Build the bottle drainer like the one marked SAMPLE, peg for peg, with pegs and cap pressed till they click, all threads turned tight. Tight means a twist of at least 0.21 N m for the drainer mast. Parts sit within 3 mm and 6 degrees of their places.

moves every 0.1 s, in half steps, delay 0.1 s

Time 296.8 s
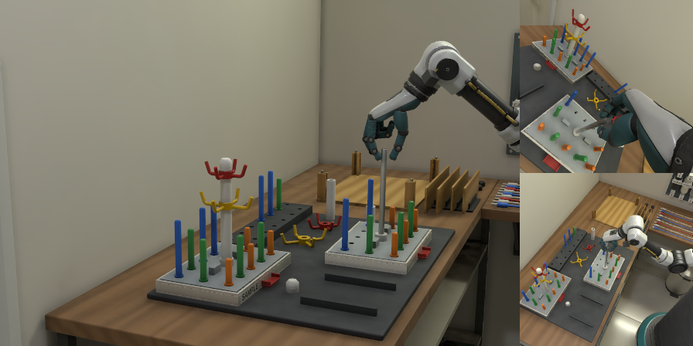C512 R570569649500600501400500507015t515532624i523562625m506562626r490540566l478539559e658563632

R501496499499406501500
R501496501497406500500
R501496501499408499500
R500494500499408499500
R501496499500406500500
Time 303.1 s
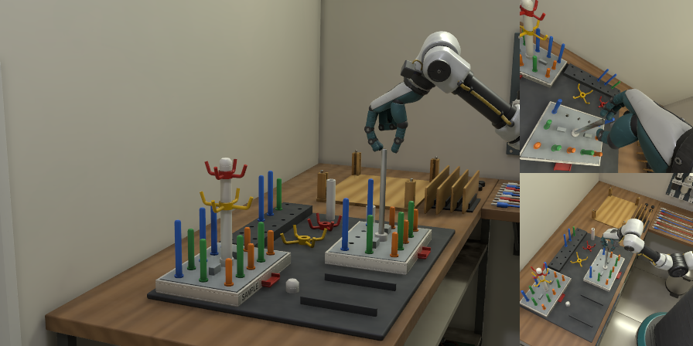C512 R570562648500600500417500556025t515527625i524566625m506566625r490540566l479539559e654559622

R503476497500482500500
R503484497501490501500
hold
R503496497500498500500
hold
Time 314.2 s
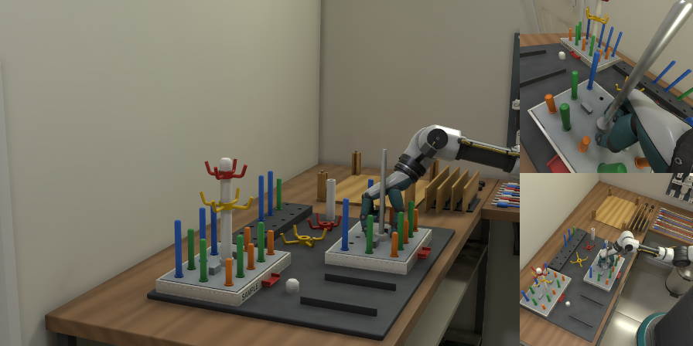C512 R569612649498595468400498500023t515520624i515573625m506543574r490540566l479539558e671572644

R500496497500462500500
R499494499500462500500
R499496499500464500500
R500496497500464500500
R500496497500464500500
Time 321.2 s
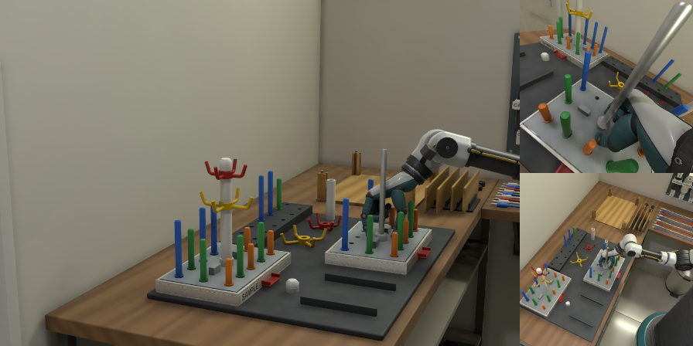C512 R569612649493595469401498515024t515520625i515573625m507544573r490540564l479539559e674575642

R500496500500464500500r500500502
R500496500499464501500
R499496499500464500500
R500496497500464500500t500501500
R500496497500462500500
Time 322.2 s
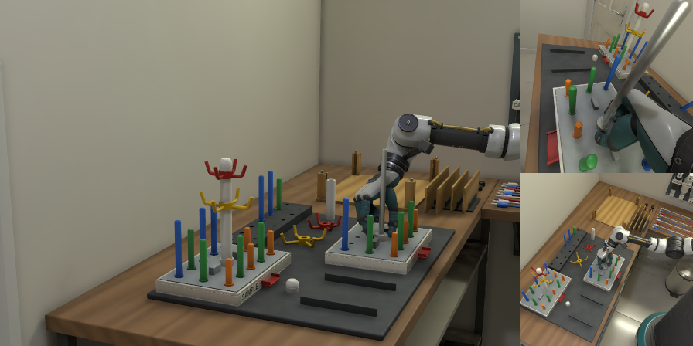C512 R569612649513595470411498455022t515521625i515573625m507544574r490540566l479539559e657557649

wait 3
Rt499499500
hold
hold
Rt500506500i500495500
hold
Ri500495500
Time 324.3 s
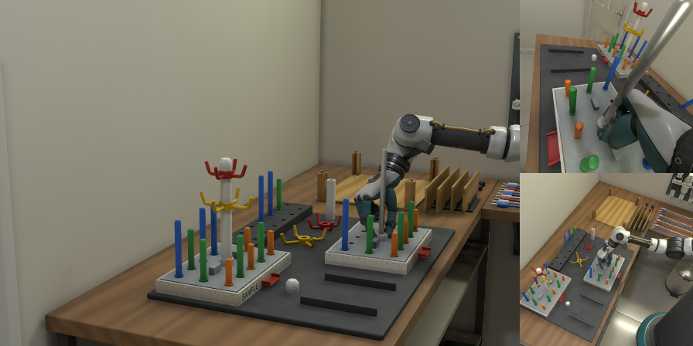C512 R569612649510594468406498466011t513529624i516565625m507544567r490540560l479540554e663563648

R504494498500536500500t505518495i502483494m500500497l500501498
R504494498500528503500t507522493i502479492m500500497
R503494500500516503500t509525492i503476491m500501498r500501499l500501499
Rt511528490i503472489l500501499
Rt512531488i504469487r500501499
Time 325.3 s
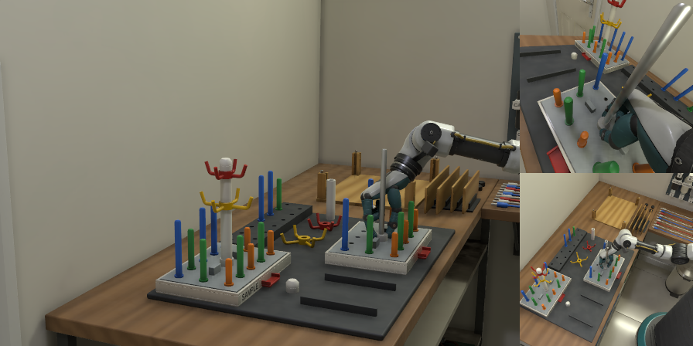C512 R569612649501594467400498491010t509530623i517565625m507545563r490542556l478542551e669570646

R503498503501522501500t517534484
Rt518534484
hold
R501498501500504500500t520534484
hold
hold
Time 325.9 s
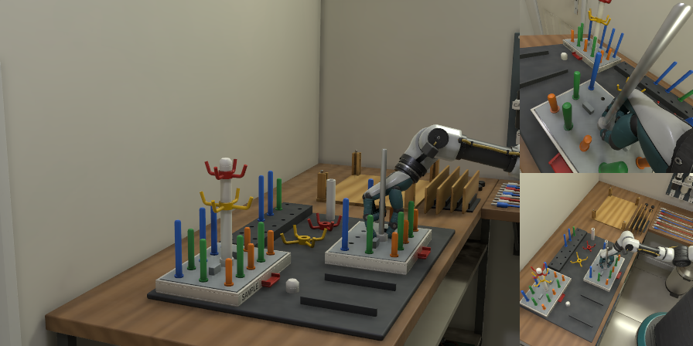C512 R569612649498594467400498501010t508530623i517565625m507545563r490543556l478542551e671572645

R503496503501512499500t521535484i504468484
R503496503501522499500
R504498501500528500500
R505496494499528501500
R504494487499526501500t516535483i506471487
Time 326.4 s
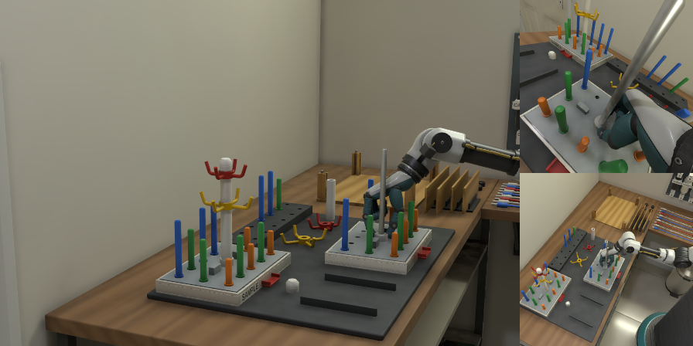C512 R569612651494595468401498515008t516530624i515563624m507545563r490543556l478542551e673574643

R502494483500524500500
R500494483500516500500
Rt510531485i505473488
Rt505530486i505476489
Rt493521491
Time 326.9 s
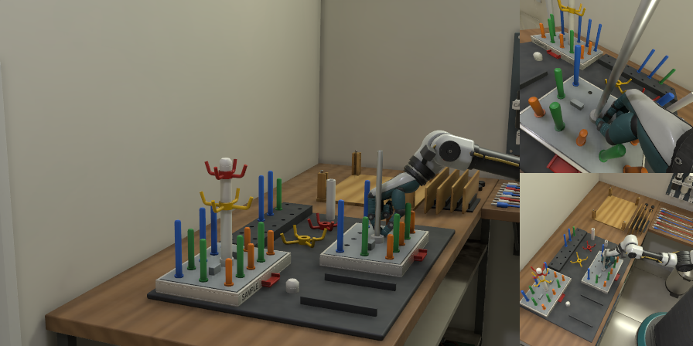C512 R570612650489595470404498528000t527543620i518547619m507545563r490543556l478542551e676577639

hold
Rt493516493i502489494m500500501r500500501
Rt493501500i500503501m500500502r500498503l500499501
R497500494t490483503i498520505m500500506r500498506l500499504
Rt489477504i497525506m500499506r500498509l501498505
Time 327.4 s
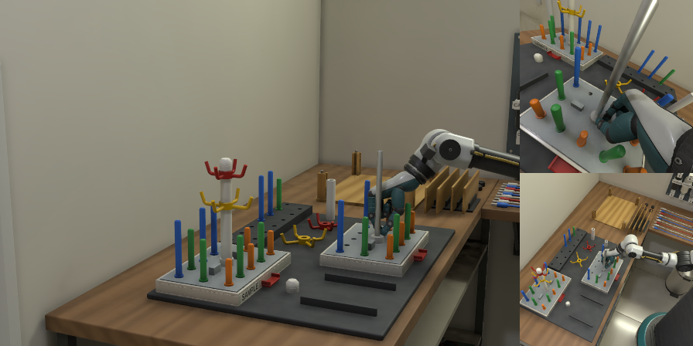C512 R570612650489595469404498528000t525540622i518550621m507545565r490541559l478541552e676577639

Rt490481503i497524505
Rt495487501i497524504m500500503l500500502
R501498496500500500500t497492500i499509500l500500502
Rt499496500i500501500m499500504
Ri500497500l500500502
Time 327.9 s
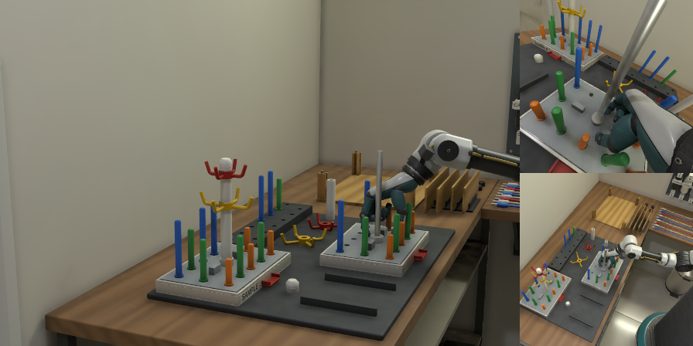C512 R569612649489594469404498528027t514519624i515576625m507544572r490540566l478540557e675577639

Rt499500500
R503498500500492500500t500501500i500498500m500500501
R501498499500478500500
R500498500500468500500
R500496500499464501500
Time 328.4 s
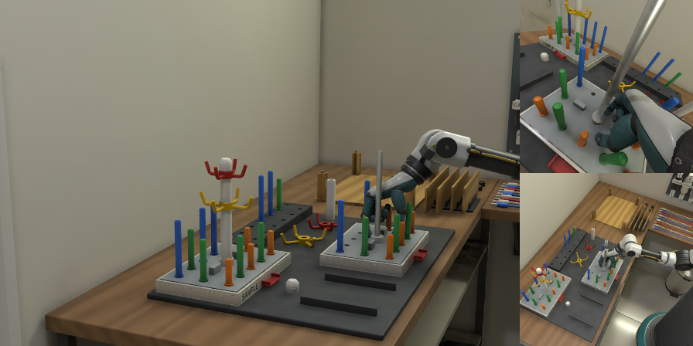C512 R569612649493595468401499516024t515520625i515573626m506544574r490540566l478540559e674575642

R500496500499462501500l501499501
R501494499499462501500t500501500
R500496497501464501500
R497496497501464501500
R498496496500462500500
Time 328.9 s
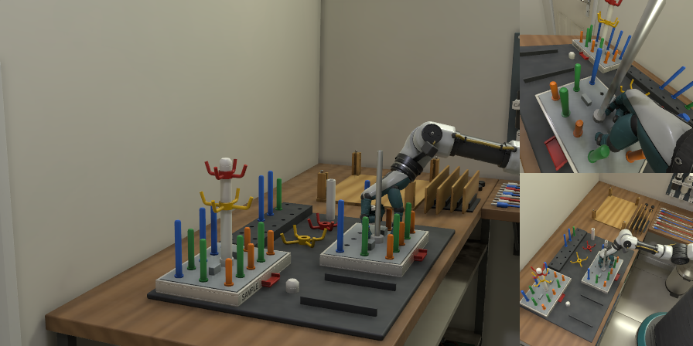C512 R569612649503595468401498484024t515520625i515574626m506544574r490540566l479539560e667568647

R500496497500464500500
R501496496500464500500i501498500
R501496493500462500500
R503496491499470499500i501497500
R504496490499484499500
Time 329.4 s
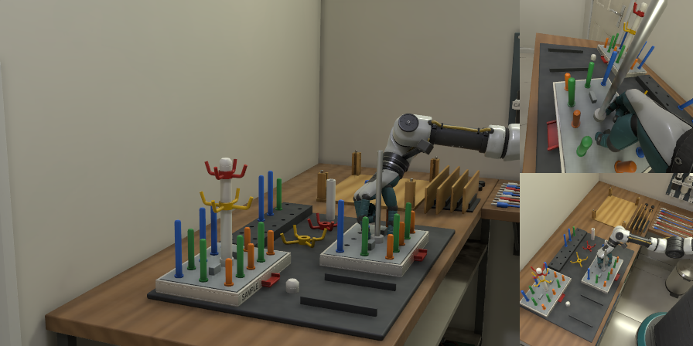C512 R568612650513594470410498456024t515521625i514575626m506544574r490540566l479539560e657557649

R507496490500494500500i502495499
hold
Ri502494499
hold
R507498493i502493499
Ri503492499
hold
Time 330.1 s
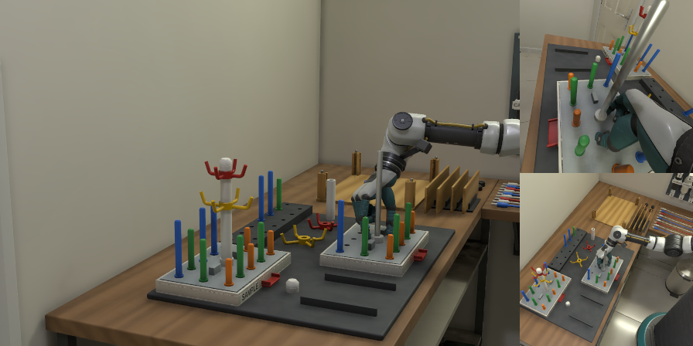C512 R568612650513595470411498454024t515521625i515575625m506544574r490540566l479539560e656556649

Ri503492499
R505496486499500499500i502491499
R502496477500502497500i502491499
R498496470500504497500
R498498470
R500500483i502493500
R501498493500502500500i501496500
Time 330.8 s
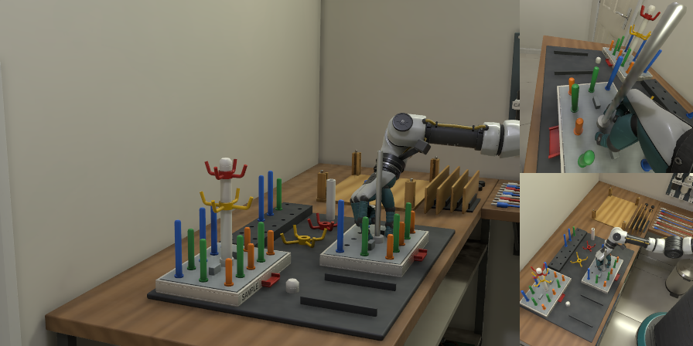C512 R567612645514594470410499455021t515521625i516569625m506544574r490540566l479539560e655556646

Ri500498500
Ri499500500
Ri499501500
Ri499502500
Ri499503500
Ri499503500
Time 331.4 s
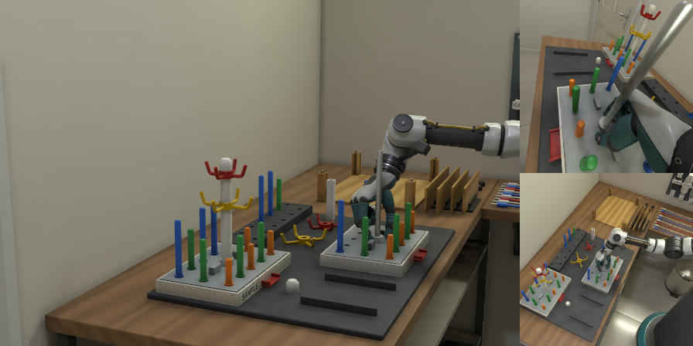C512 R567612645513594470410499456021t515521625i516571625m506544574r490540566l479539560e655556646

Ri499503500
R501496499
R499496501501500501500
R497496503
hold
hold
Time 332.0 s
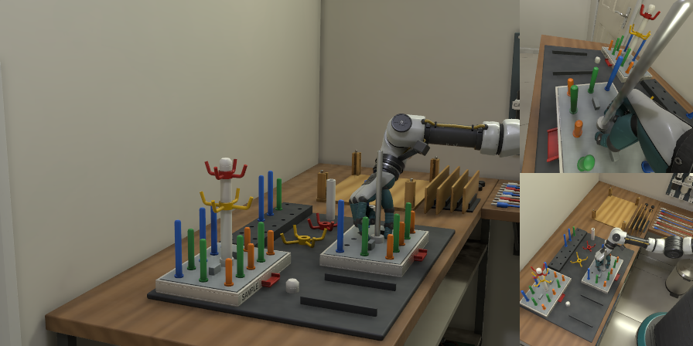C512 R566612646513595470410498456022t515521625i515572625m506544574r490540566l479539560e654555646

hold
hold
hold
R506496497
hold
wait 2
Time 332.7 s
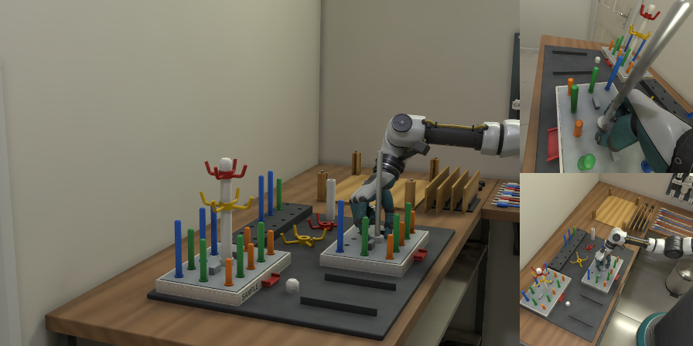C512 R566612646513595470410499456022t515521624i515572625m506544574r490540566l479539560e655556646

Rt500506500i500496500
hold
Ri500496500
Rt500505500i500495500
Rt500505500
Ri499500500
Rt501512496i502488496m500500499r500500499l500500499
Rt502525491i504475491m500500497r500500497l500500497
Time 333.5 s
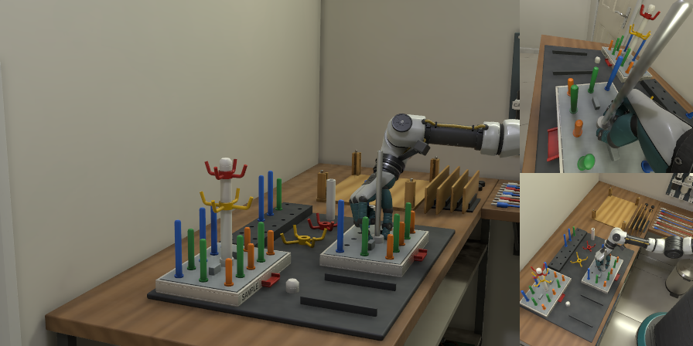C512 R566612646513595470410499456012t515529625i515568625m506544574r490540566l479539559e655555646

R501498499501502501500t504535484i506465484l501500497
R501496499501514501500t503534485m500500497r500500497
R504496498500526500500m500500497r500500497l501501497
R504496498500534500500i505467485m500500497
R503496500499536501500t505534485m500500497r500500497
R503496500500536503500m500500497r500501497l500500498
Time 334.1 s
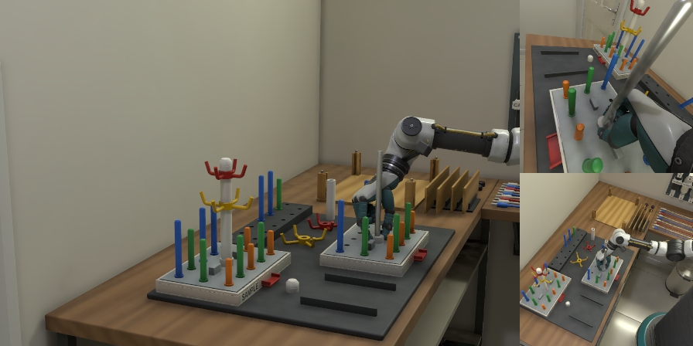C512 R566612646508595469404499473010t513530624i517566625m506544568r490540561l479540554e662565645

R503496500500532503500
R501496501501522501500t510533485m500500497r500501498l500500498
hold
Rt513532486i504466484m500501497r500501498l500501499
hold
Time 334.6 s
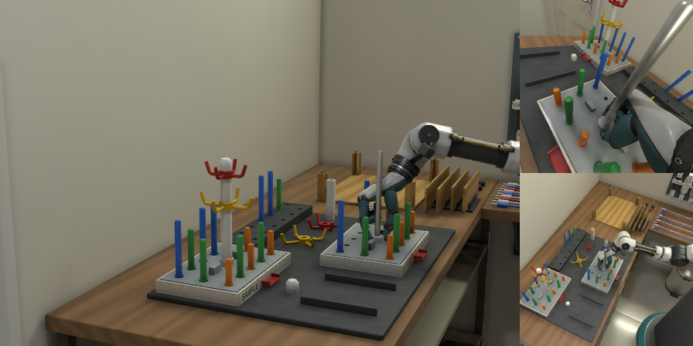C512 R567612645502595468400498490009t509532623i517566625m506544565r490541558l479540552e667569643

hold
R500496503499510501500t514533485r499501499l500501499
R501496501500518500500
R501496501501524501500
R501496501501522501500t516533485r500501500
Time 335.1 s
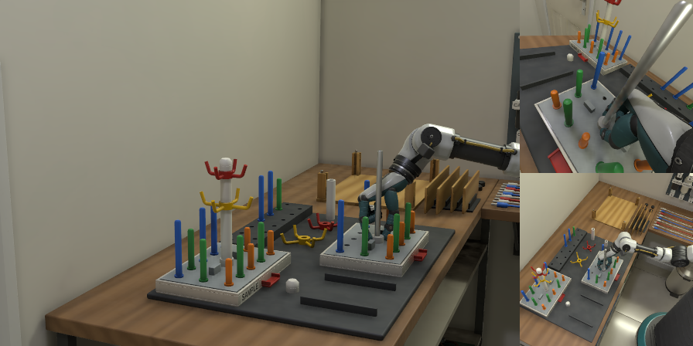C512 R567612645500595467400499497009t509532623i517566625m506545563r490542556l478542551e668570643

R500496503500516503500
hold
Rt519533485
hold
hold
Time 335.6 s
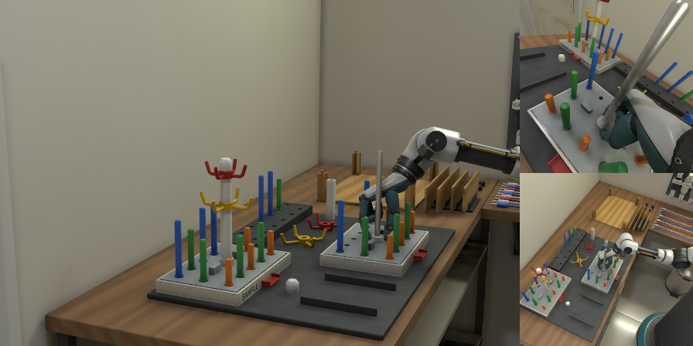C512 R566612646496595468400498505010t511531623i517566625m506545563r490543556l478542551e670572641

Rt509518494i501482494
Rt499500500i500500501
Rt499498500i500502500
Rt500496500i500504500
R503498497t502490500i500508500m500499503r500499502l500499501
Rt505490500i499508500m500499507r500498504l501497503
Rt506491501i499503500m500498507r500499503l501498505
Rt506494501i499500500m500499507r500499506
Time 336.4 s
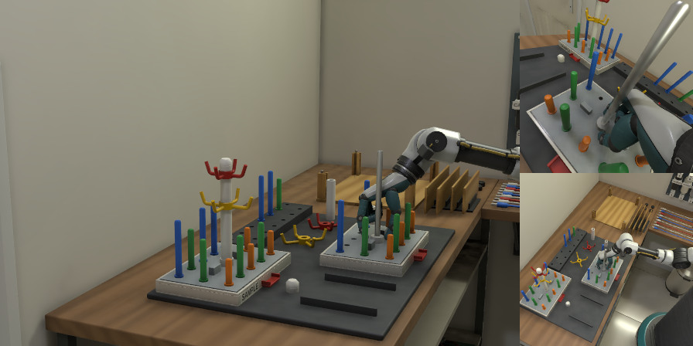C512 R566612646496595468400498506024t512520624i516574626m506544567r490541559l478540553e670572641

R501486499t502500501i499499500m500500505l500500502
R501466499t500503500r500499505l500501503
R501436499r500500502
R501412499m500500501r500500502l500500503
R501396499
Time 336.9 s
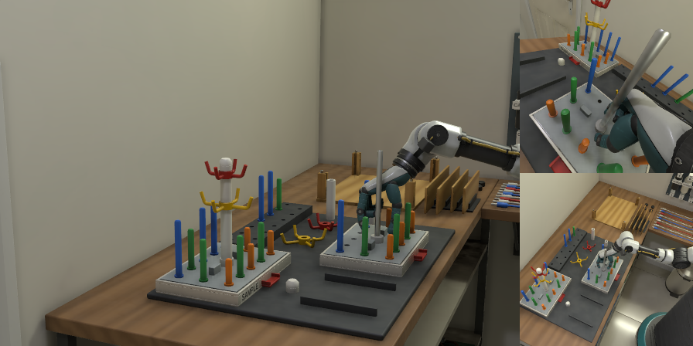C512 R566604646496595468400497506024t515520624i515574626m506543573r490540565l478540558e669571642

R503388500501500499500
R503384497504500498500
R503384497508500500500
R501392493516500501500
R501404493527502501500
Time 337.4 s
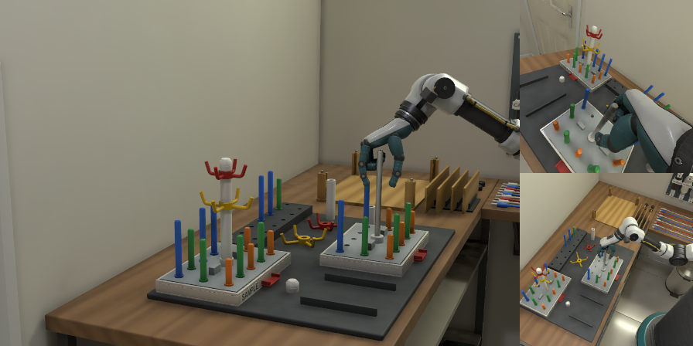C512 R566580646496595470400498506024t515520624i515574626m506543574r490540566l478539559e664567643

R503418491534502499500
R503428491535502500500
R503442491530502501500
R503458494521500501500
R503474497511500500500
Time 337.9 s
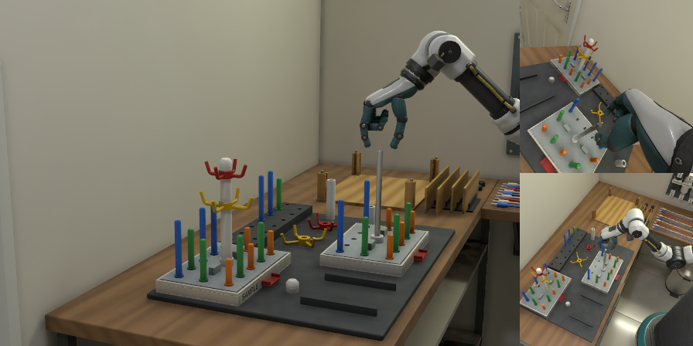C512 R566559646494600497400495507024t515520624i515574626m506543574r490540566l478539559e654559631

R501486499
hold
hold
hold
hold
hold
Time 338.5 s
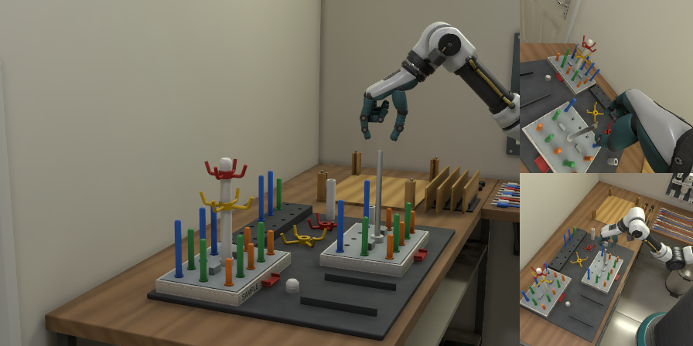C512 R566557646495600500400495507024t515520624i515574626m506543574r490540566l478539559e654558630

hold
R501498499
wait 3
B502499501
B509497506
B518494513
B527491519
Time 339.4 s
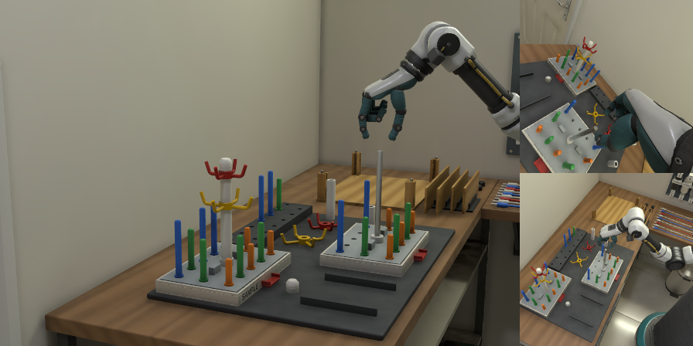C512 R563557644494600500400494505024t515520624i515574626m506543574r490540566l478539559e649558630

B534489523
B539488526
B541487529
B541487529
B537488526
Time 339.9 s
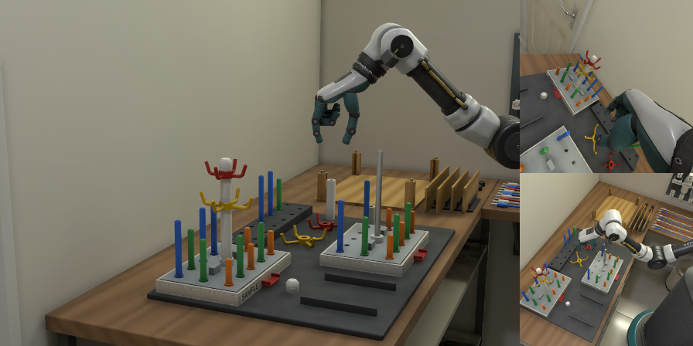C512 R535558635495600500400495495024t515520624i515574626m506543574r490540566l478539559e624558629

R507494496501500501500 B532490522
B525492517
R508492497 B516495512
B507498505
hold
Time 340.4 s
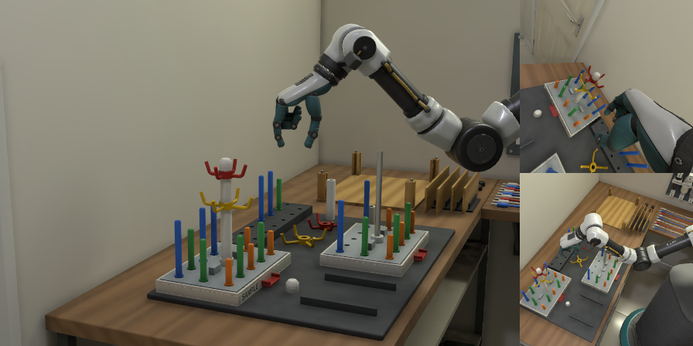C512 R520558628495600500401495490024t515520624i515574626m506543574r490540566l478539559e610559627

hold
hold
hold
hold
hold
